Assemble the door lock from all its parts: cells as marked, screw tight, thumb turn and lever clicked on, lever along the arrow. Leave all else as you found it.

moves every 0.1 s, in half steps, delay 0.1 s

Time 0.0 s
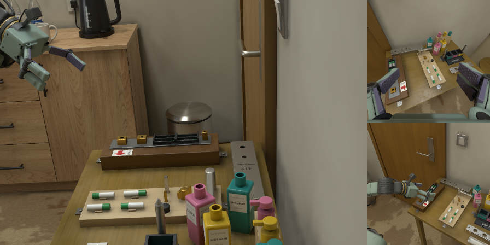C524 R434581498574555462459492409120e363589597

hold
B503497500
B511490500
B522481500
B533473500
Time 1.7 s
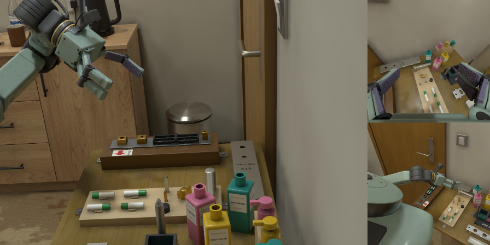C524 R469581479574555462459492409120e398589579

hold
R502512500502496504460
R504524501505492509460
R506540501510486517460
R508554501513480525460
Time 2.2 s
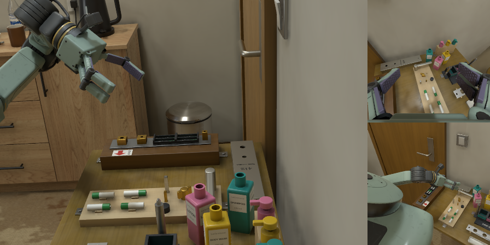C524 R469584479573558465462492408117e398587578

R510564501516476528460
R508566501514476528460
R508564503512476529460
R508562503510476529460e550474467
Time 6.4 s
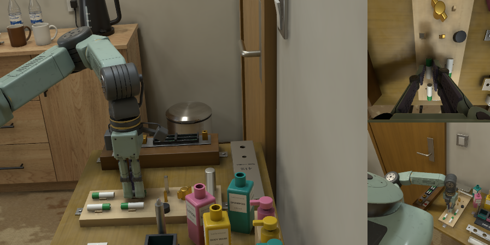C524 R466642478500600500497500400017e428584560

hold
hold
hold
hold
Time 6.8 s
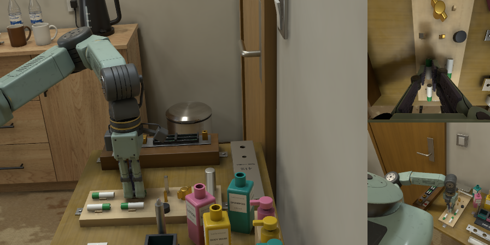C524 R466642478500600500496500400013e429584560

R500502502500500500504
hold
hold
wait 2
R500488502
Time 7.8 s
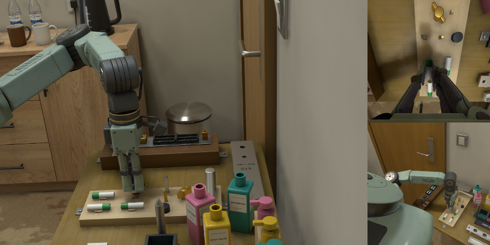C524 R466636478500600500496500400013e428582560

R537462572
R548482591
R549496597
R551500600502500500500
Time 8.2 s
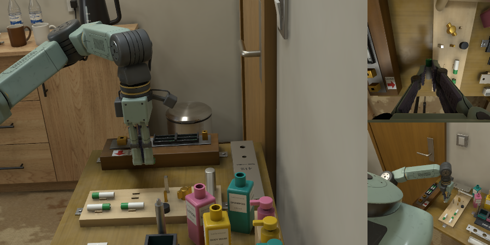C524 R473628491500600499496499400013e421580565

R549502599
R551500598
R551500600
R551504596e485490506
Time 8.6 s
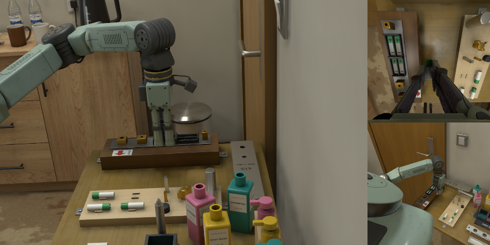C524 R484628512500600499496499400013e416583569

R546506589e488484502
R535508570
R524512547
R515514524
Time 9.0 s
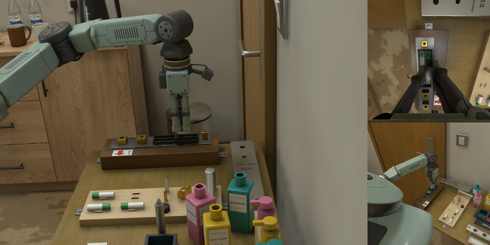C524 R493629530500600499496499400013e414582570

R507512509
hold
R500502500
hold
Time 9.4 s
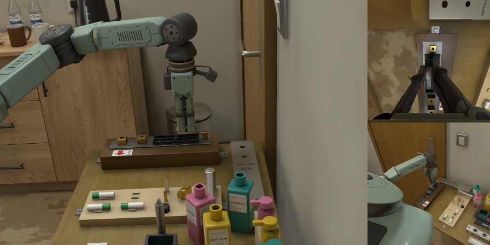C524 R495631534500600500496500400013e414584570

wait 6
R500504500
R500508500
R500516500
R500520500
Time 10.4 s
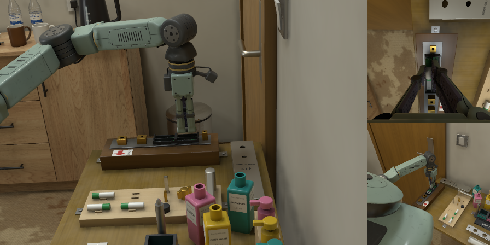C524 R495632534500600500496500400013e414584570

R500524500
R500522500
R500518500
R500516500
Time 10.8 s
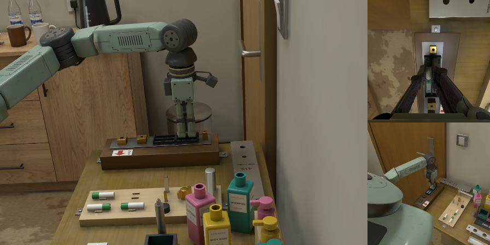C524 R495635534500600500496500400013e414586571

hold
hold
R500508500500500502510
R500502500500500502505
R500500500500500500500
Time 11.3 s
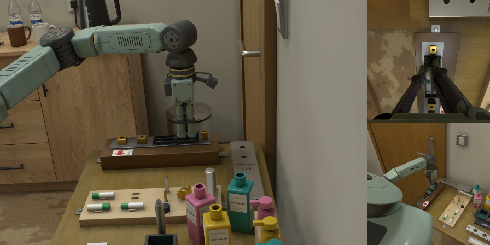C524 R495635534500600500496500400014e414586571

hold
hold
R500486498
R498472496
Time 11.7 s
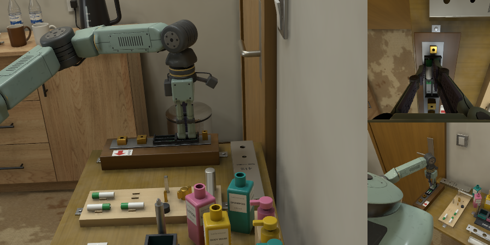C524 R495635534500600500496500400018e414586571

R485464480
R471468459
R453478433
R441490415
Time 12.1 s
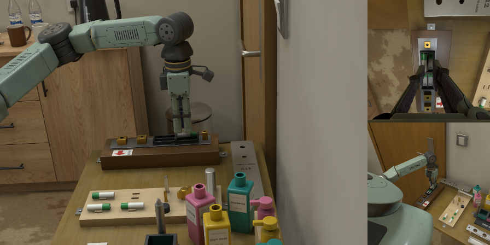C524 R492629529500600500496500400018e413582570

R436498407
R433500404
R433500404
R433500404
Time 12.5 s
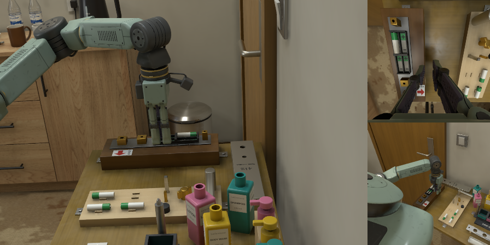C524 R479628511501600501496501400018e412578570

R431500402
R433500404
R433500404
R435500403e544486466
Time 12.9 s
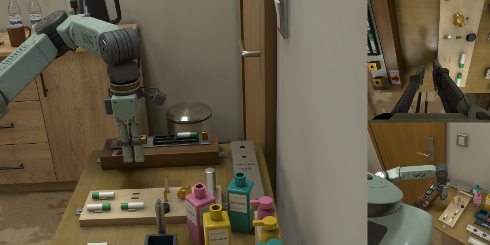C524 R464628490501600501496501400018e415573566

R438504407e562514464
R442510413e562516462
R458520437
R475526465
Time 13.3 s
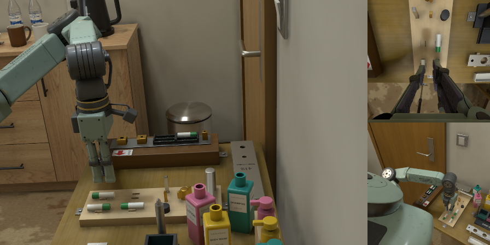C524 R451629471501600500496500400018e426573558

R490526485
R498518496
hold
R500502500
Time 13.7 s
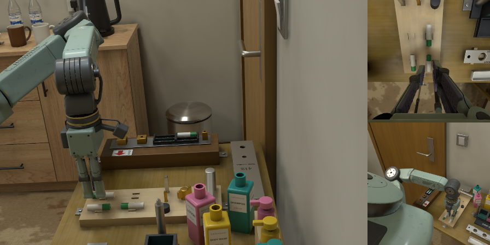C524 R447633466500600500497500400018e429573555

hold
hold
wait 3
R502512500
R502524500
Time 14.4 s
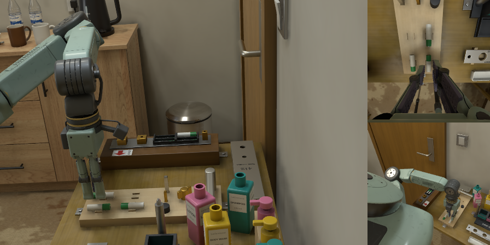C524 R447634466500600500496500400018e429574555

R500534500
R500534500
R500526500
R500516502500500500490
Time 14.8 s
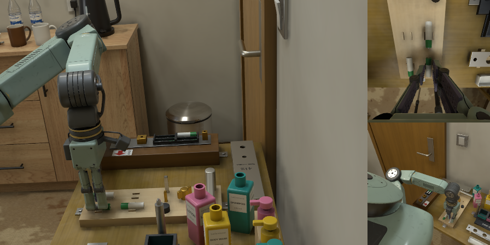C524 R448641466500600500496500400018e431576555

R500508502
R500506500
hold
hold
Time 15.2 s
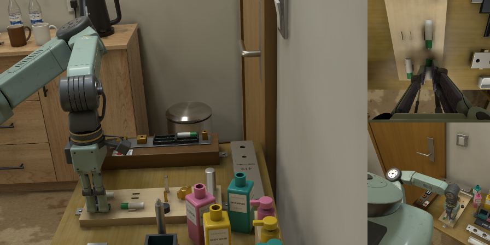C524 R448642466500600500496500400013e431577555

hold
R500502500500500500504
hold
hold
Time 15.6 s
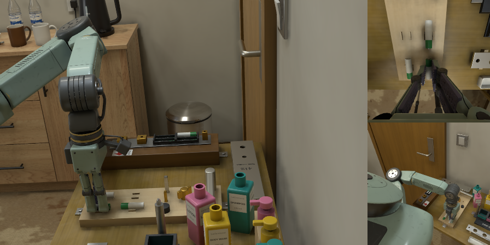C524 R448642466500600500496500400013e431577555

hold
R500488500
R500472502
R503450506
R512436515502500500500
R531446540506500499500
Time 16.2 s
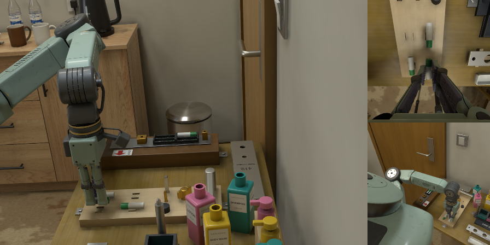C524 R448636467500600500496500400013e429574556

R551466568508500501500e473502524
R563484585510500501500e473512528
R568496590512500500500
R570500590514500498500
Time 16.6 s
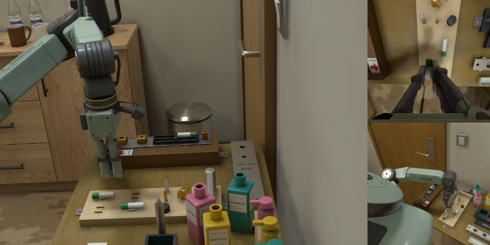C524 R457628479500600504496504400013e424574560

R570500592512500498500
R570500594512500498500
R570502592512500498500
R570502592514500498500
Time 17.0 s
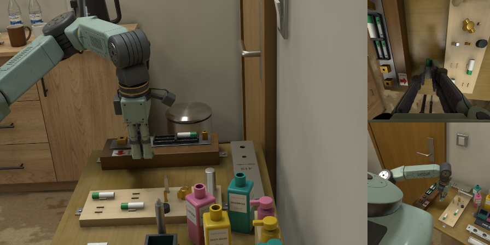C524 R472628498500599512496512401013e420575564

R570500594514500498500
R566502588512500498500
R563504583512500498500
R551510564510500497500
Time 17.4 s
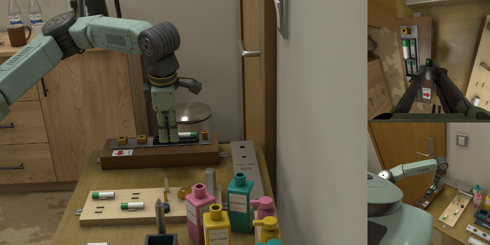C524 R487628517499598520497520402013e419576564

R536512546508502497500
R521514524
R511512509
hold
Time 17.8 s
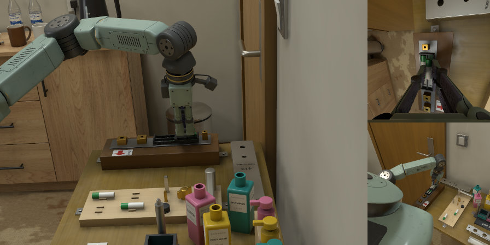C524 R495630528500597525496525403013e420577564

R500502502
hold
hold
hold
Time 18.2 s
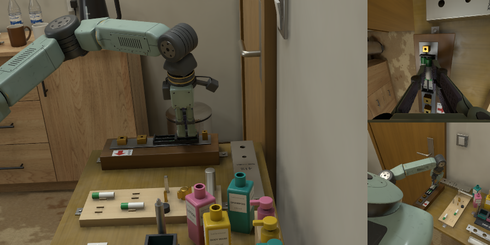C524 R495631528501597525496525403013e421577564

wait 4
R500504500
R498508500
R498516500
R500520500
R500522500
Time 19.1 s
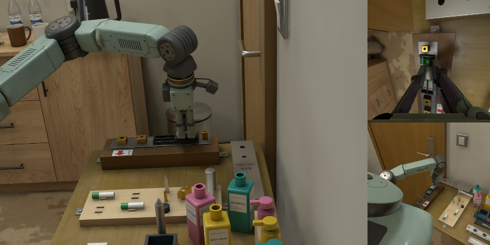C524 R495633528501597525496526403013e420578564

R500522500
R500522500
hold
hold
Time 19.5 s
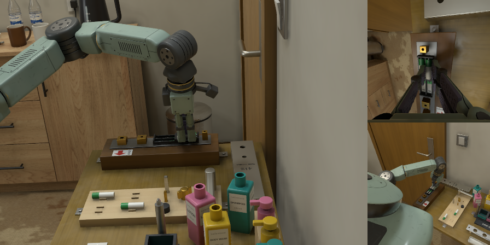C524 R495635528501596526496526404013e421579564

R500510500498498500510
R500502500498498500505
R500500500
R500500500500500500500
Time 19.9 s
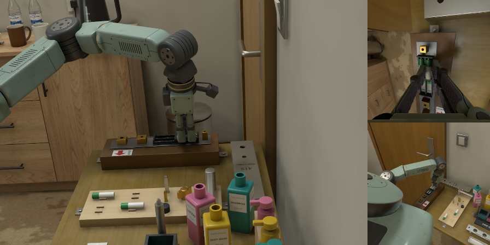C524 R495635528501597526497526403017e421578564

hold
hold
hold
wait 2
R500492502
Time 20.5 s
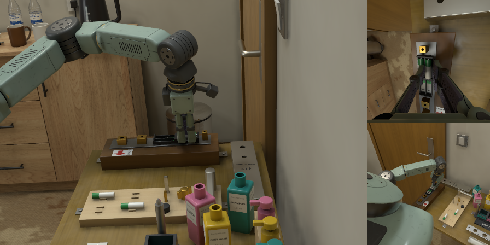C524 R495635528501597526497526403018e421578564

R500482502498500500500
R501478506488500500500e491508509
R499482510478500501495
R500494514470500502500
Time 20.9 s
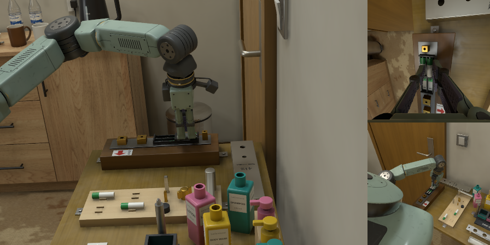C524 R495632528501597523497523403018e420578565

R500504514470500502500
R501510510476500501500
R501514506486500500500
R500516502
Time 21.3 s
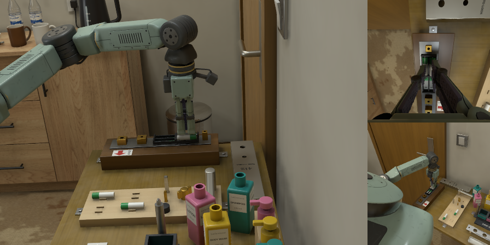C524 R495632531500600503496503400013e416585570

R500516502
R500520500
R500524500
R500528500
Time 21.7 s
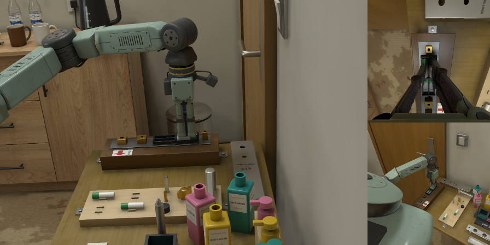C524 R495634531500600500496500400013e415587571

R500534500
hold
hold
R500520500
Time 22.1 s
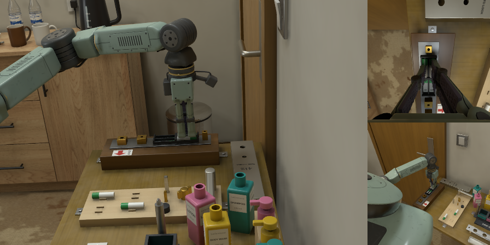C524 R495634531501600500497500400013e415587571

R500504500
R498486496
R494468487
R483464460
